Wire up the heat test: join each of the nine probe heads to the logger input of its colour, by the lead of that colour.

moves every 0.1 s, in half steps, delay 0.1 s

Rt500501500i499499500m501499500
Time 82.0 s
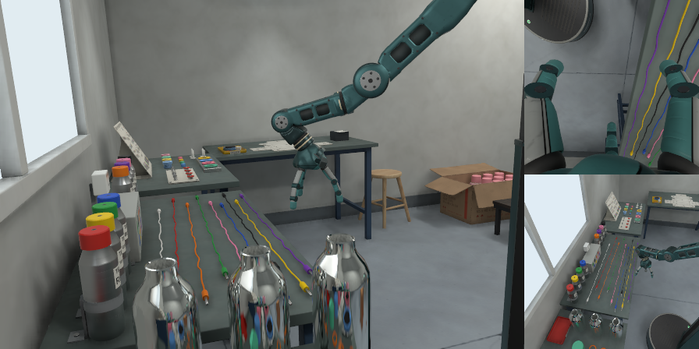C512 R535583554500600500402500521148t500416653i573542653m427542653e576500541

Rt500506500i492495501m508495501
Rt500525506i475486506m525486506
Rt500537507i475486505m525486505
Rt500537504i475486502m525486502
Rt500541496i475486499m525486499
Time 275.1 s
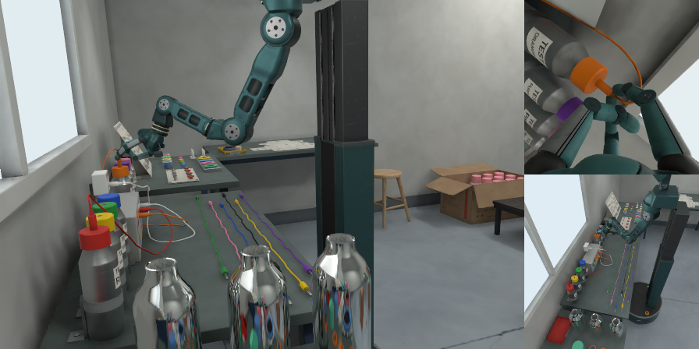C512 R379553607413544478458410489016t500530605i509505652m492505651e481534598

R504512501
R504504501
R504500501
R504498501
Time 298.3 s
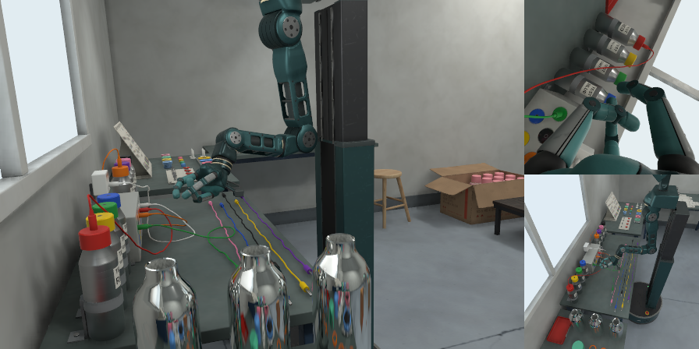C512 R450568514442524422468405494027t500530607i516509653m484509652e532543595

R529506492470532437500
R531508491471530435500
R531508491475530434500
R531510493479530433500
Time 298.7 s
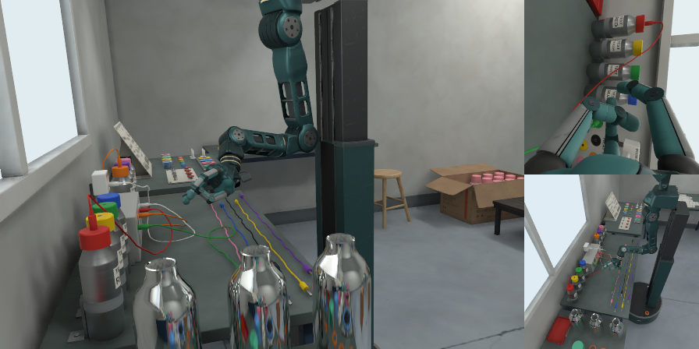C512 R456570512439536430431432525027t500530607i516509653m484509652e533543596

R531512493481528431500
R533518493485528430500
R533522493488528429500
R533528493493526430500
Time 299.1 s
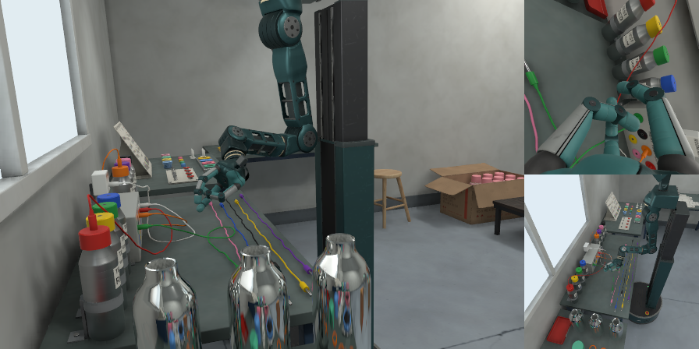C512 R463573511446554435416471547027t500530607i516509653m484509652e532543595

R533532493497526429500
R536538494503528428500
R536544494507528429500
R537548492509526430500
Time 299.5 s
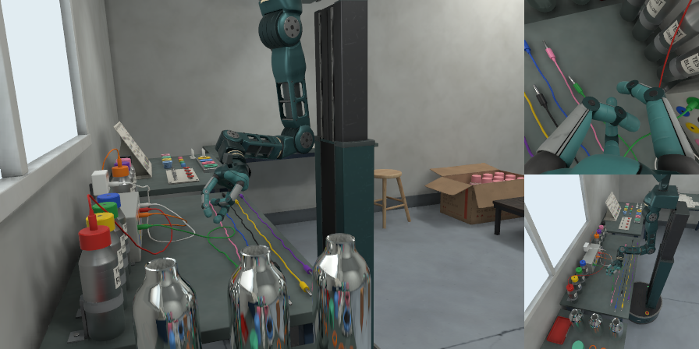C512 R472581509471577444428521566027t500530607i516509653m484509652e528544592

R535550490510526434500
R530554489510522443500
R524556489509516455500
R514548491507510474500
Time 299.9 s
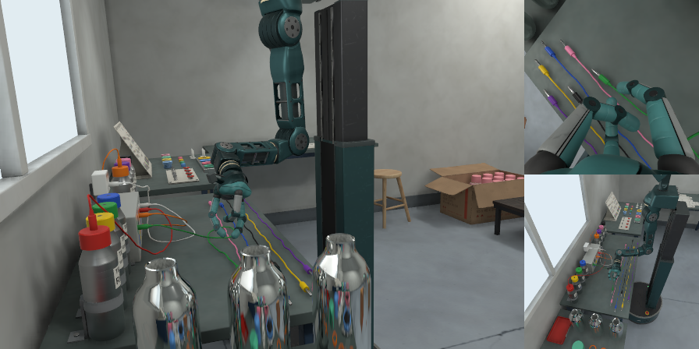C512 R479591507497587451453542577027t500530607i516509653m484509652e524544590

R507534492504506489500
R503518495
R500506498500500500500
R500502500
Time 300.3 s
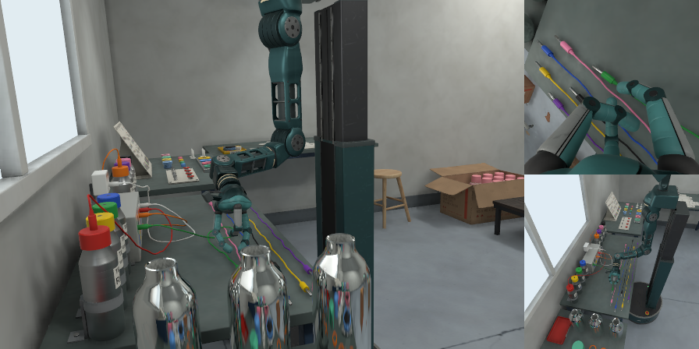C512 R481599505506588453462545581027t500530607i516509653m484509652e521544588

hold
hold
hold
R500512482507496486500
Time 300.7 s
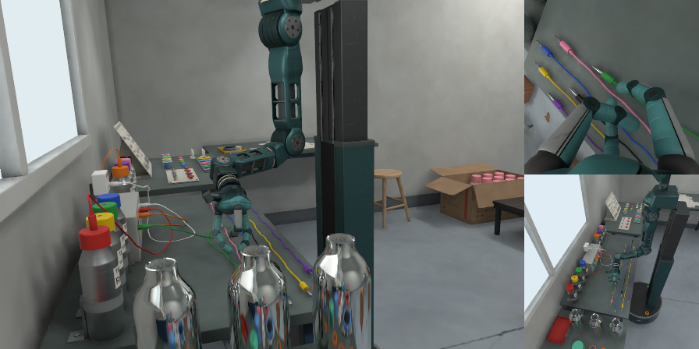C512 R481599505506588453462545581027t500530607i516509653m484509652e521544588

R501524467511492475500
R501526467508494482500
R505526476
R507522486
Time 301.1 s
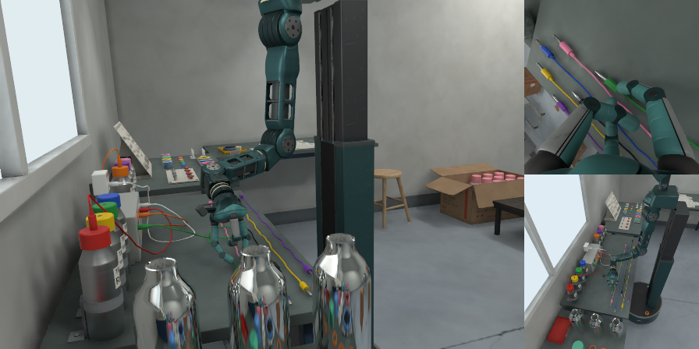C512 R482605499518589459465545582027t500530607i516509653m484509652e513544580

R507518492
R505514497
R500512498
R498508498
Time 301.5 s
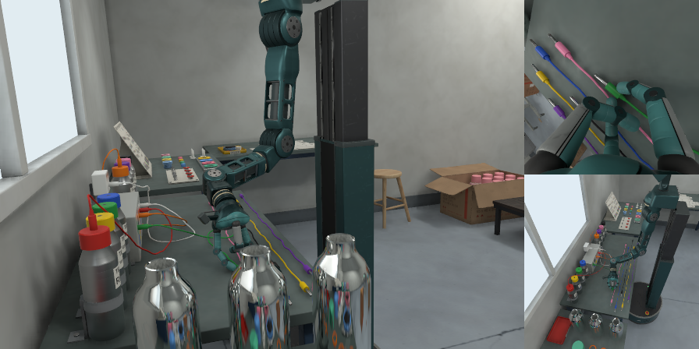C512 R483608498518589458465545582027t500530607i516509653m484509652e512544579

hold
R500504500
hold
Ri502501501m499501501
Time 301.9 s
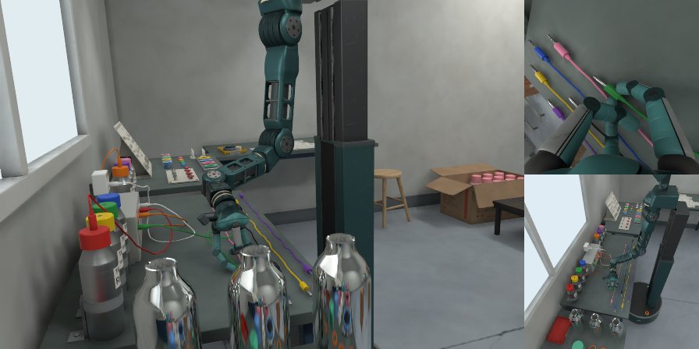C512 R483608498518589458465545582026t500530607i515509652m485509652e512544579

hold
Ri492495500m509495500
Ri481489490m519489490
Rm517490490
Ri484492490m515492490
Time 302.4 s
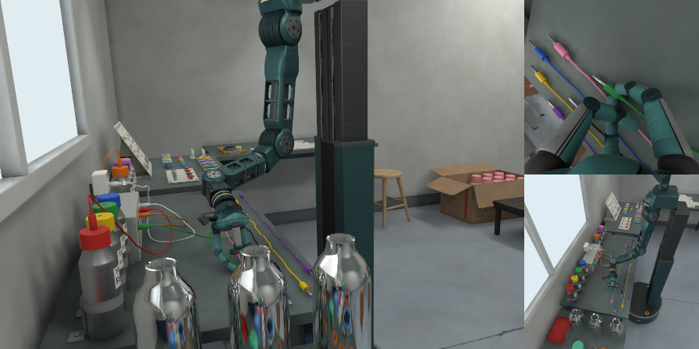C512 R483608498518589458465545582021t500530607i512507653m488507653e512544579

Ri485492491m514493491
Ri486493491m514493491
Ri486493491m515493491
hold
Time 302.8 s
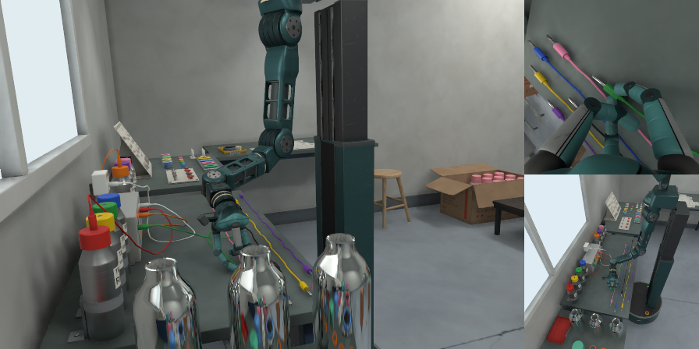C512 R483609498518589458465545582021t500530607i512507652m488507652e512544579

hold
hold
R498482500
R496458499498498502500
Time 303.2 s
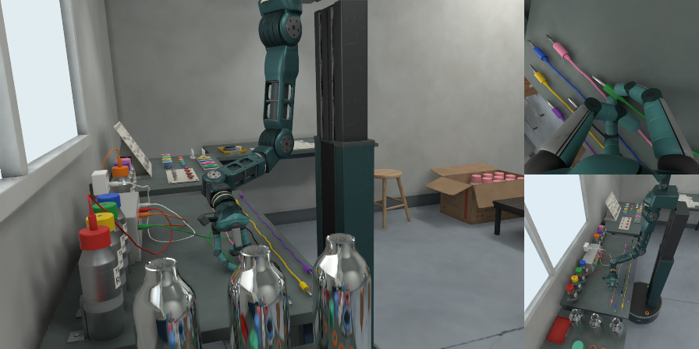C512 R483607498518589458465545582022t500530607i512507651m488507652e512544579

R487432497498492511500
R480416494498488521500
R466406487496480538500
R455406479496472554500
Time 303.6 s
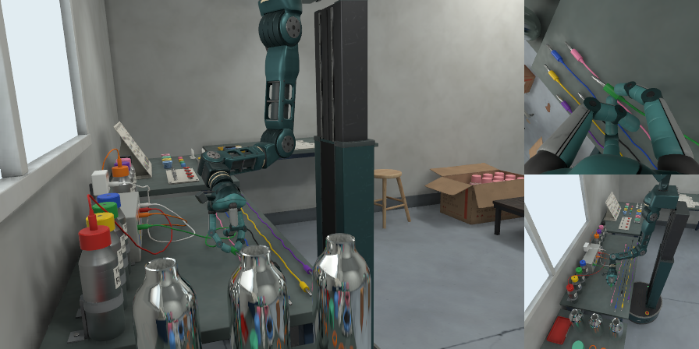C512 R478591497507591458450540577021t500530607i512507651m488507652e513544580

R445412473498468564500
R441418474500466566500
R439418474504468567500
R438416477509470568500
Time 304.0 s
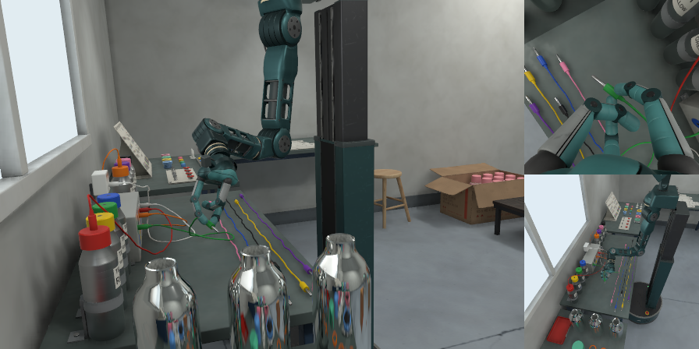C512 R464572492474586457422507562022t500530607i512507651m488507652e508543574

R434414478513474567500
R430414479515478568500
R427414477521480567500
R423416476525482566500
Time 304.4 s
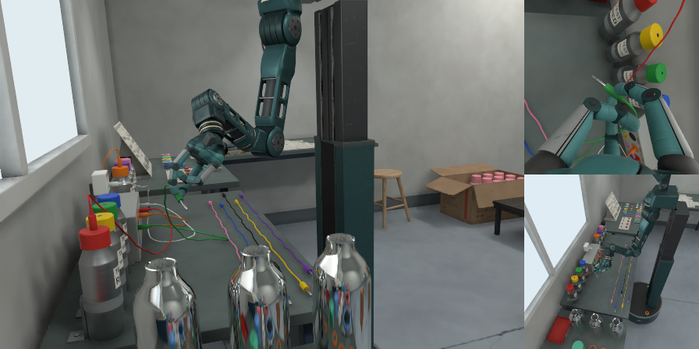C512 R448553487442570459420460545022t500530607i512507651m488507652e502540564

R415424476533484565500
R411440478540486559500
R412464480548486549500
R417488483552488540500
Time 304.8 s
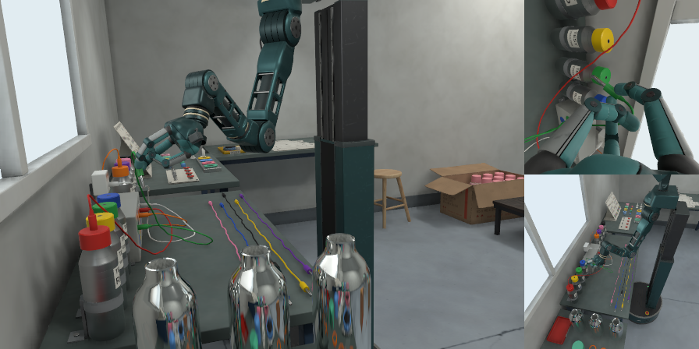C512 R429540483420551468442421518021t500530607i512507651m488507652e495533550

R428506487548492531500
R441518491539494520500
R458522495525496511500
R475520497511498506500
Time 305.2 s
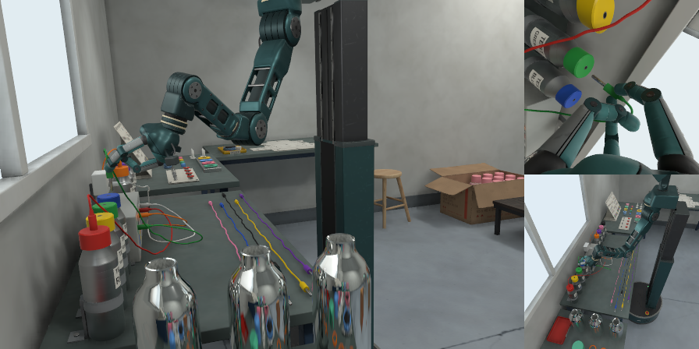C512 R416542481414546478455411490022t500530607i512507651m488507652e491528543

R487514499
hold
R500502500
hold
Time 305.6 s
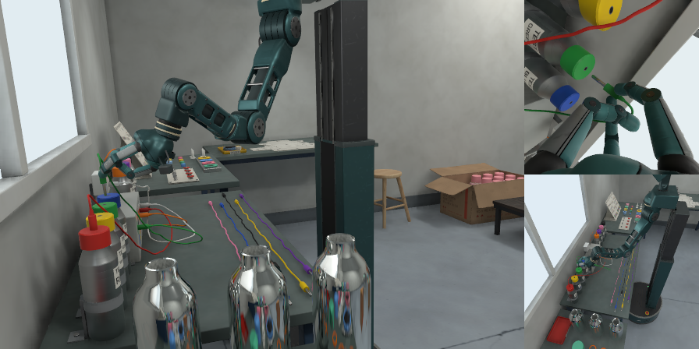C512 R414544481414545478456411489021t500530607i512507651m488507652e490527543

hold
hold
hold
hold
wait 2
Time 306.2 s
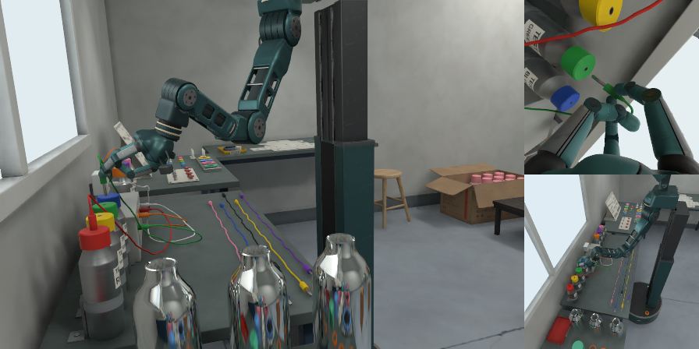C512 R414544481414545478456411489022t500530607i512507651m488507652e490527543

R496510499
R492520500
R492520500
R496516501
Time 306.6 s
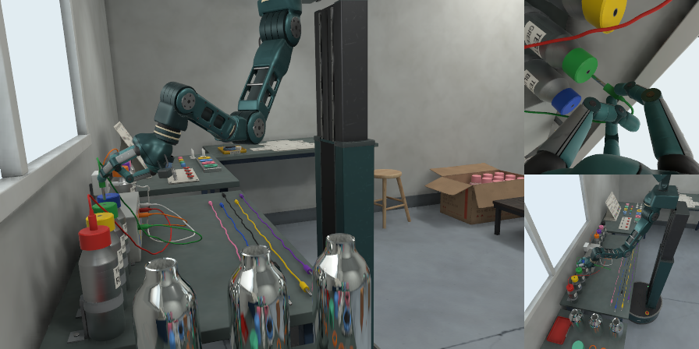C512 R413547481414545478456411489021t500530607i512507651m488507652e490527543

R500514500
R502512502
R502512502
R502510500
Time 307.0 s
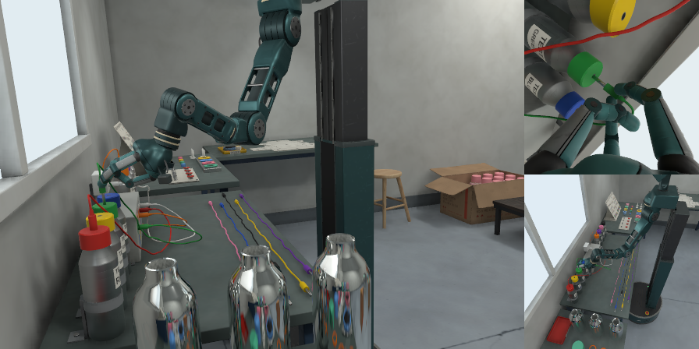C512 R413550481414545478456411489022t500530607i512507652m488507652e490528544

R500506500
R500502500
hold
hold
R500502500
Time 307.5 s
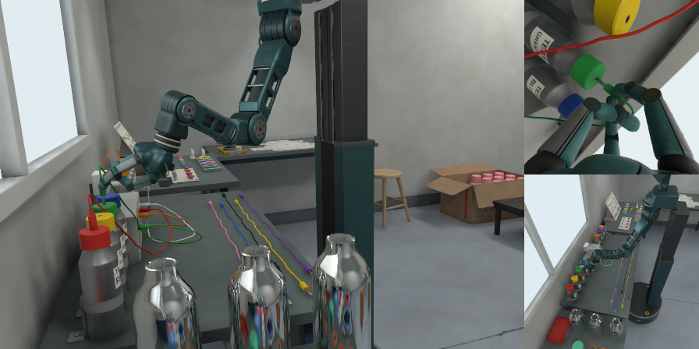C512 R413551481414545478456411489022t500530607i512507652m488507652e491528544

R500506500
R500512502
R500514502
R500516500
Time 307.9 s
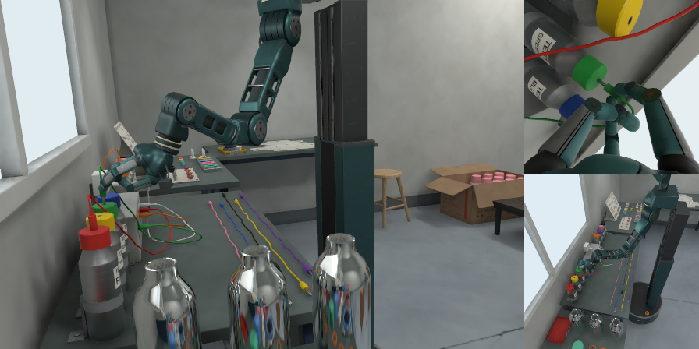C512 R413553481413545478456411489022t500530607i512507652m488507652e491529545

R500514500
R500510500
hold
hold
Ri506503500m494503500
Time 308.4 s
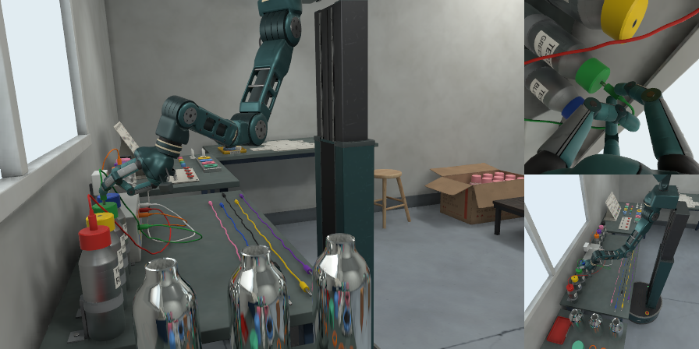C512 R413554481413545478456411490022t500530607i512507651m488507652e491529545

Ri508505500m491505500
Ri510506499m489506499
Ri506503500m495503500
Rt500500499i499499501m502499501
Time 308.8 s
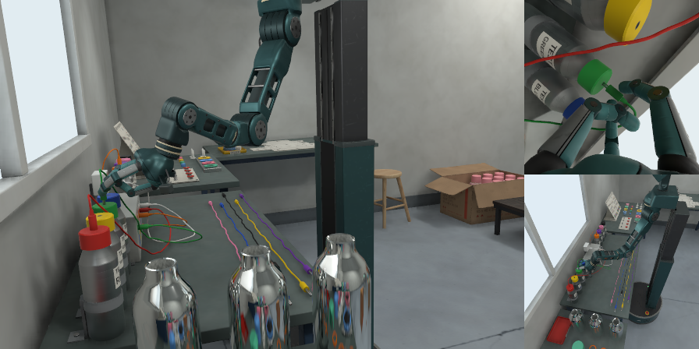C512 R413555481414545478456411489035t500530607i521512651m479512651e491529545

Ri495497501m505497501
Ri495497501m505497501
hold
hold
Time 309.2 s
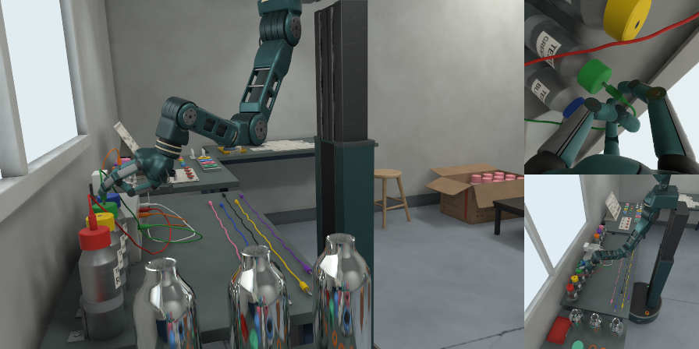C512 R413555481414545478456411489029t500530606i517510652m483510652e491529545

hold
R498488500
R498476500
R496476501
R496484499502500500500
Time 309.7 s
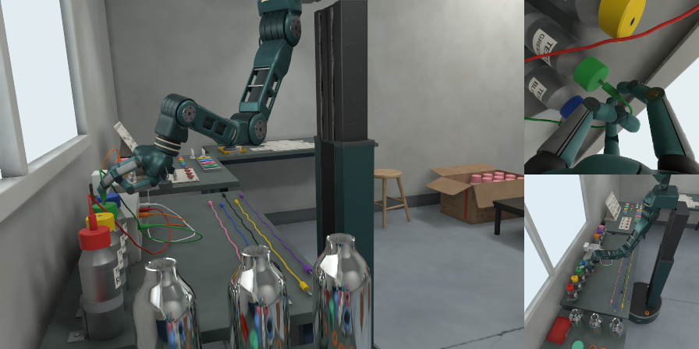C512 R413551481414545478456411489027t500530606i516509652m484509652e491528544

R496492499
R498496500500500500500
hold
hold
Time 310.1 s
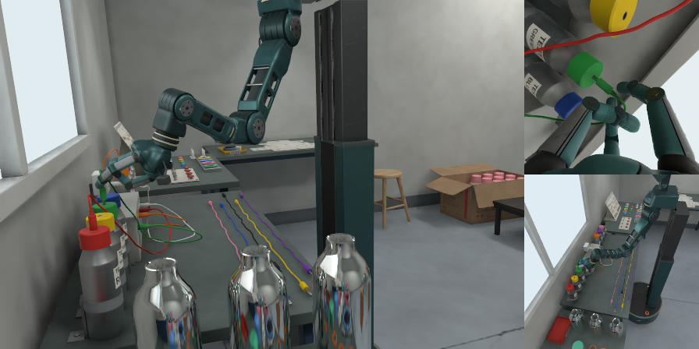C512 R412550481414546478456411489027t500530606i516509652m484509652e490528544

Ri492495500m508495500
Ri488493498m512493498
hold
Ri491495496m508496497
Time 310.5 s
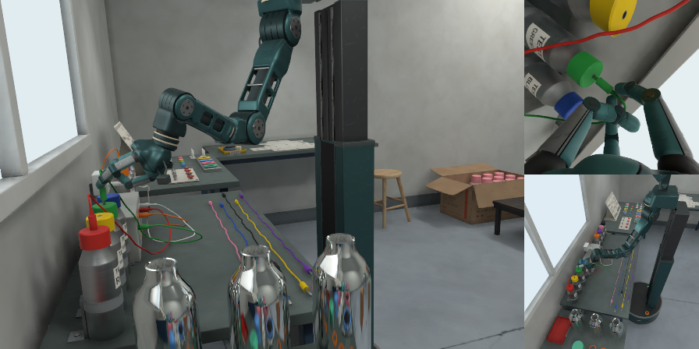C512 R412550481414545478456411489018t500530606i510506653m490506653e490528544

R500502500i486492492m512493493
Ri482489488m516491489
Ri480488486m519489487
Rt500500499i480488485m520488485
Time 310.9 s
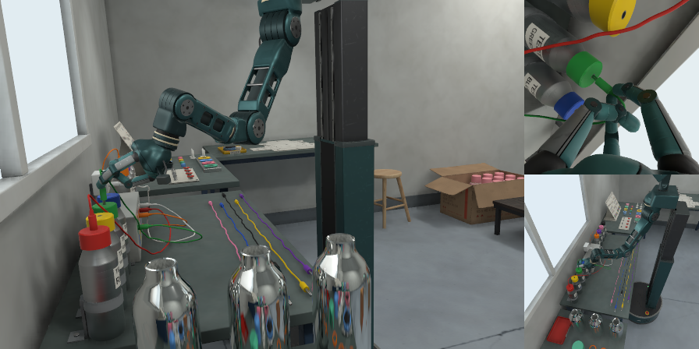C512 R412550481414545478456411489017t500530606i509505652m491505652e490528544

hold
hold
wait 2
R500506500
R498510500
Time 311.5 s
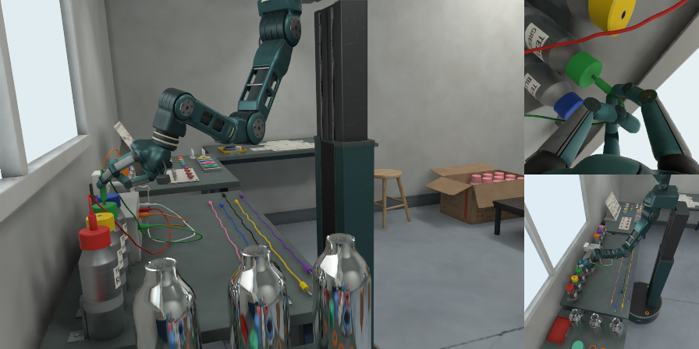C512 R412550481414545478456411489016t500530605i509505652m492505652e490528544

R498516500
R500522500
R500528500
R500532500
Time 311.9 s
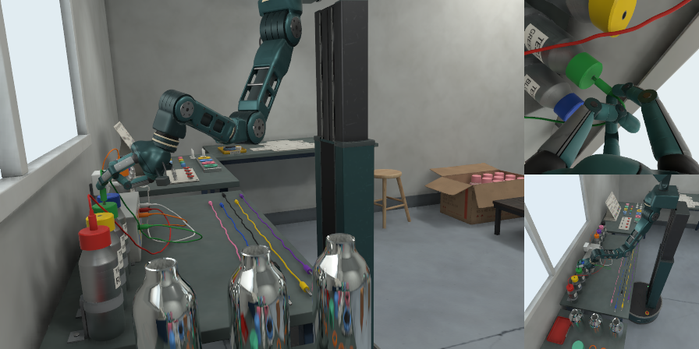C512 R412550481413544478457410490016t500530605i509505652m492505652e490528544

R500530502
R500526502
hold
hold
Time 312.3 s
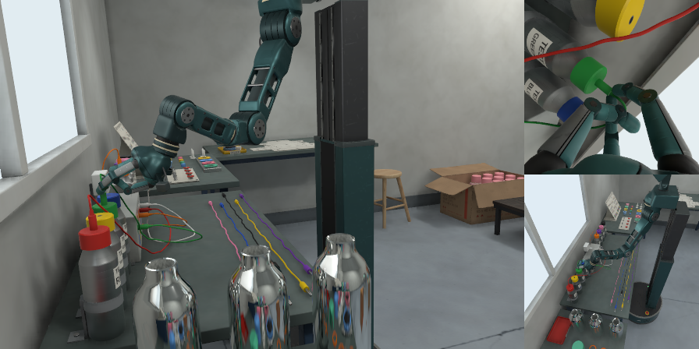C512 R412553481413544478457410490016t500530605i509505652m492505652e490528544

hold
R502514502
R502506502
R502500502
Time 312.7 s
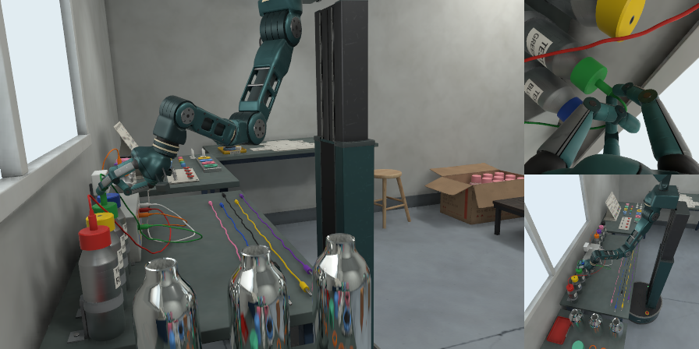C512 R412553481413544478457410490016t500530605i509505652m492505651e490528544

R502498502
R502498502
hold
hold
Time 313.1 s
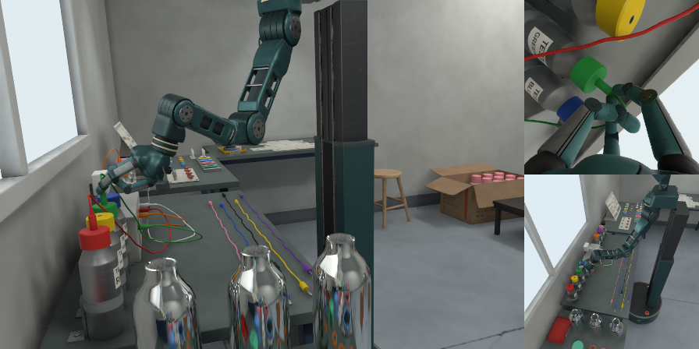C512 R412553481414545478456411489016t500530605i509505652m492505651e490528544

Rt500500501i511506499m490506499
Ri510506499
Ri510506499m490506499
Rt500500501i506504501m492505501
Ri500500502m499501502
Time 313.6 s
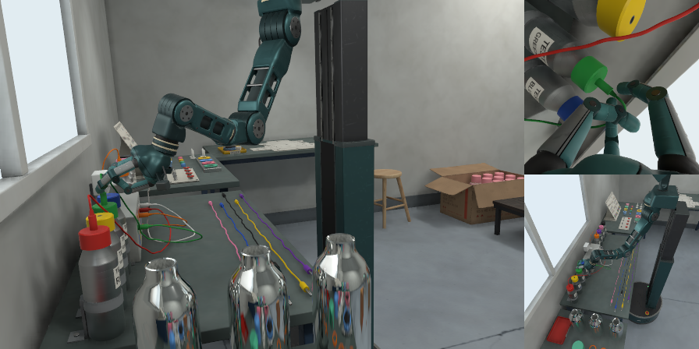C512 R412553481414546478456411489030t500530606i518510650m483510650e490528544

Ri497498502m502499502
hold
Rm503498501
hold
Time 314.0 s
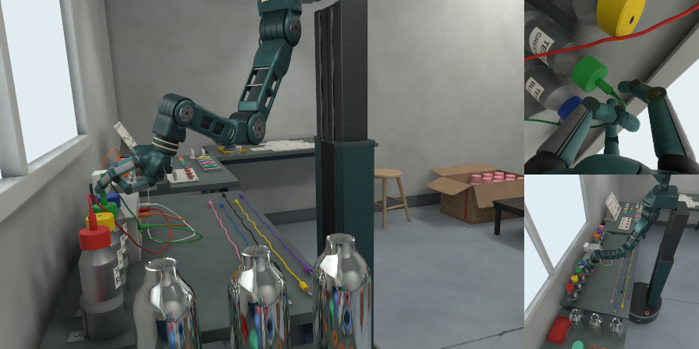C512 R412553481414546478456411489028t500530607i516509653m483510652e490528544

hold
R519494504
R542488507496500499500
R570488509484504493500
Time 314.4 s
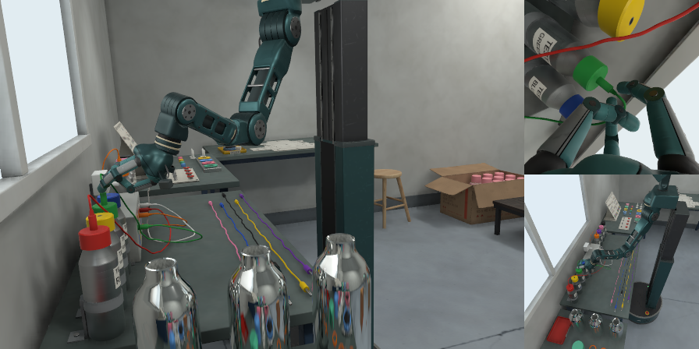C512 R416551482414546478456411490027t500530607i516509652m485509653e493530545

R590496507472508486500
R598514501458512474500
R601530494447516464500
R598538491445522455500
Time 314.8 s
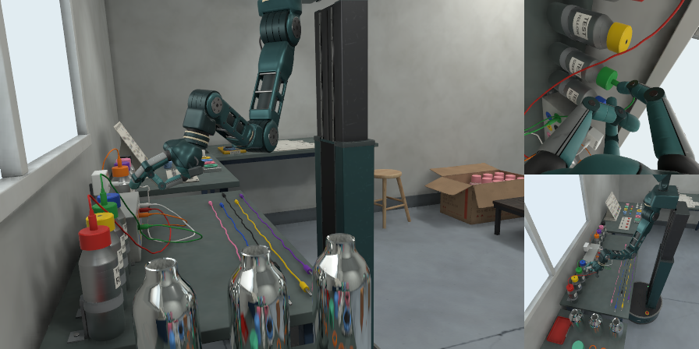C512 R437554481420552470442421519027t500530607i516509652m485509653e502537554

R594540492448524450500
R590540492453524445500
R587540495458524440500
R581540497464524436500
